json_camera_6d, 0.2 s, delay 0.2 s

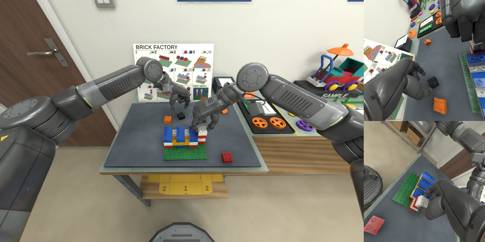R 75 31 446, 0 70 72, -100 1 -1, 14, tips 14 27 124, 15 66 125, 6 45 63, -10 43 56, -22 42 51. L -8 -60 564, 0 70 72, -89 33 -32, 24, tips 15 -20 124, 15 -74 125, 6 -44 74, -10 -41 66, -21 -39 59. Base. Head 0 34. Camera 436, 0 -70 -72
{"right": {"position": [0.075, 0.031, 0.446], "rotation": [0.013, 0.717, -0.697, -1.000, 0.006, -0.012], "gripper": 0.014, "thumb": [0.014, 0.027, 0.124], "index": [0.015, 0.066, 0.125], "middle": [0.006, 0.045, 0.063], "ring": [-0.010, 0.043, 0.056], "little": [-0.022, 0.042, 0.051]}, "left": {"position": [-0.008, -0.060, 0.564], "rotation": [0.462, 0.636, -0.617, -0.887, 0.331, -0.323], "gripper": 0.024, "thumb": [0.015, -0.020, 0.124], "index": [0.015, -0.074, 0.125], "middle": [0.006, -0.044, 0.074], "ring": [-0.010, -0.041, 0.066], "little": [-0.021, -0.039, 0.059]}, "base": [0.000, 0.000, 0.000], "head": [-0.002, 0.595]}

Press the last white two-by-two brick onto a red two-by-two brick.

{"right": {"position": [0.075, 0.029, 0.444], "rotation": [0.013, 0.714, -0.700, -1.000, 0.009, -0.010], "gripper": 0.017, "thumb": [0.014, 0.024, 0.124], "index": [0.015, 0.068, 0.125], "middle": [0.006, 0.044, 0.063], "ring": [-0.011, 0.043, 0.056], "little": [-0.021, 0.041, 0.051]}, "left": {"position": [-0.008, -0.061, 0.564], "rotation": [0.462, 0.637, -0.617, -0.887, 0.331, -0.323], "gripper": 0.024, "thumb": [0.015, -0.020, 0.124], "index": [0.014, -0.074, 0.125], "middle": [0.006, -0.043, 0.074], "ring": [-0.010, -0.041, 0.065], "little": [-0.022, -0.039, 0.059]}, "base": [0.000, 0.000, 0.000], "head": [-0.003, 0.595]}
